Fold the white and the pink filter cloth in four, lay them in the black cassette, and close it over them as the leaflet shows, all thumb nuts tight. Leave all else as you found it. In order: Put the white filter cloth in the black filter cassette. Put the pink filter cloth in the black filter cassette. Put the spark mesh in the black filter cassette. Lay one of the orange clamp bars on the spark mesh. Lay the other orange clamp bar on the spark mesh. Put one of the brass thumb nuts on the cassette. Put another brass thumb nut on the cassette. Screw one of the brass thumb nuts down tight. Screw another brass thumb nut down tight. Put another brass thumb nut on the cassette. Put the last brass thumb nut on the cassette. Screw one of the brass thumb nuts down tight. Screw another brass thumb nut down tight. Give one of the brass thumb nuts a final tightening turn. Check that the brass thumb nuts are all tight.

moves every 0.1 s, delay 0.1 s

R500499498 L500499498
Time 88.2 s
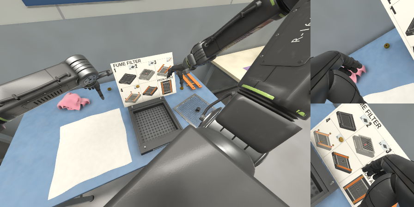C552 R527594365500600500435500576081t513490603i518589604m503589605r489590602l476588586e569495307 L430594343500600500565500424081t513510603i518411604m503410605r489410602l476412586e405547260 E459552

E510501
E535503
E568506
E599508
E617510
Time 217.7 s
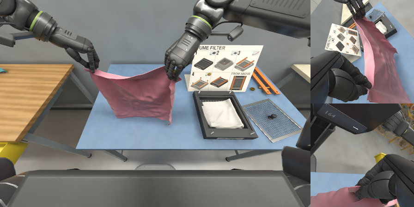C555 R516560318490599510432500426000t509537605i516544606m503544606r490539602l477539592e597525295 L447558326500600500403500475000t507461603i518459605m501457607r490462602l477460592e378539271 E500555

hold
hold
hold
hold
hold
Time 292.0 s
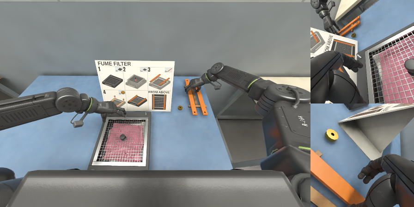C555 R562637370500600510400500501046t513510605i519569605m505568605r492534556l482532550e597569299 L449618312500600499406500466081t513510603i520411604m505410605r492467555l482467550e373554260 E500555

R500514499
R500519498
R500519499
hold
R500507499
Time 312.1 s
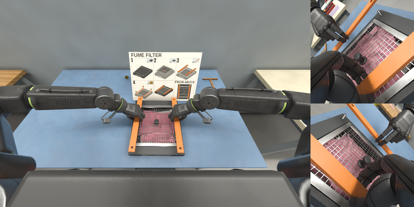C555 R527626313500600503400500502022t513521604i520556605m506556604r491536547l482535543e614560284 L475626314500600505400500502023t512478604i520444605m505443605r492464547l482465543e388556289 E500555

R500502499501501500500 L499502498
R500502499 L500503499500498500500
R500503499501501500500 L500503499t503475491
R500503499 L500503499
R500503499 L500503499500499500500
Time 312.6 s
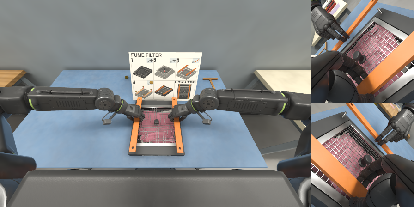C555 R528628313501600504400500503022t513521604i520556605m506556604r491536547l482535543e614560284 L475628314500600505400500499023t512478604i520444605m505443605r492464547l482465543e388556289 E500555

R500503499 L500503499
R500502500 L500502499
L500501499
R500500499
R500500499500501500500t503526490 L500500499500501500500
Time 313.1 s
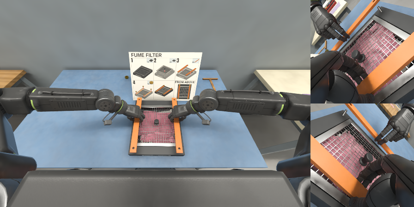C555 R528629314500600504400500504022t513521604i520556605m506556604r491536547l482535543e614561284 L475629314500600505400500499023t512478604i520444605m505443605r492464547l482465543e388557289 E500555

R500500498500502500500 L500500499
R500500498 L500501498
R500500497
R500501497500499500500 L500500497
R500501498500498500500t503527490i498487496m499487495 L500500498500499500500
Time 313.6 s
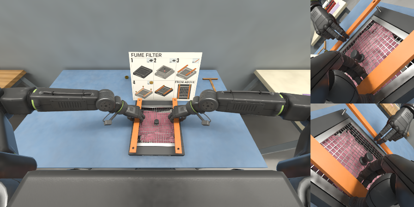C555 R528629313501600504400500505022t513522604i520556605m506556604r491536547l482535543e614561283 L475630314500600505400500499023t512478604i520444605m505443605r492464547l482465543e388558289 E500555

L500500498500498500500
L500500499500499500500
R500500500 L500500499
hold
Lt504475491m500513495
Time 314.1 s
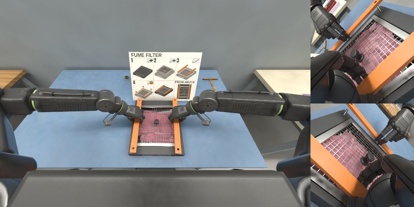C555 R528630313500600504400500503022t514522604i519557605m506556604r491536547l482535543e614561284 L475630314500600505400500498023t512478604i520444605m505443605r492464547l482465543e388558289 E500555

hold
L500499499
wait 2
R499499499500499500500
R499499499499498500500t501527490i499487496m499488495 Lt503476492m499512495
R499499499499497500500
R500499499499497500500
R500499499498497500500
